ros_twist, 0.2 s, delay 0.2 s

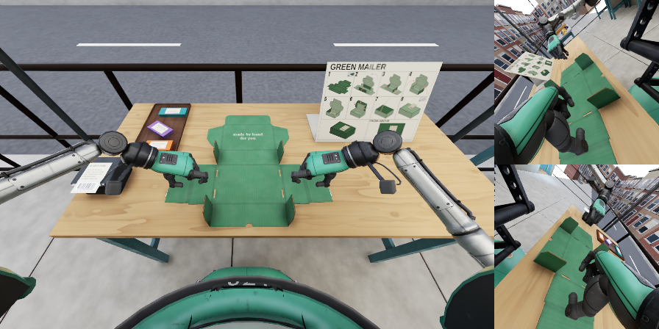R 380 -181 91, 2 15 -99, 9 99 15, 30, tips 16 16 107, 16 77 108, 6 44 75, -9 40 66, -21 39 59. L 379 165 91, 2 -15 -99, -9 98 -15, 30, tips 16 -16 107, 16 -77 108, 6 -43 74, -10 -40 66, -21 -39 59. Base. Head 0 49. Camera 112 0 552, 60 0 -80, 0 -100 0

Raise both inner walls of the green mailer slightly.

right_twist: {linear: {x: 0.102, y: -0.164, z: -0.166}, angular: {x: -0.14, y: 0.01, z: 0.00}}
right_gripper: {position: 0.030}
right_thumb: {thumb_x: 0.000, thumb_y: 0.000, thumb_z: 0.000}
right_index: {index_x: 0.000, index_y: 0.000, index_z: 0.000}
right_middle: {middle_x: 0.000, middle_y: 0.000, middle_z: 0.000}
right_ring: {ring_x: 0.000, ring_y: 0.000, ring_z: 0.000}
right_little: {little_x: 0.000, little_y: 0.000, little_z: 0.000}
left_twist: {linear: {x: 0.099, y: 0.158, z: -0.167}, angular: {x: 0.12, y: 0.01, z: 0.00}}
left_gripper: {position: 0.030}
left_thumb: {thumb_x: 0.000, thumb_y: 0.000, thumb_z: 0.000}
left_index: {index_x: 0.000, index_y: 0.000, index_z: 0.000}
left_middle: {middle_x: 0.000, middle_y: 0.000, middle_z: 0.000}
left_ring: {ring_x: 0.000, ring_y: 0.000, ring_z: 0.000}
left_little: {little_x: 0.000, little_y: 0.000, little_z: 0.000}
cmd_vel: {linear: {x: 0.000, y: 0.000}, angular: {z: 0.00}}
head: {pan: 0.00, tilt: 0.00}
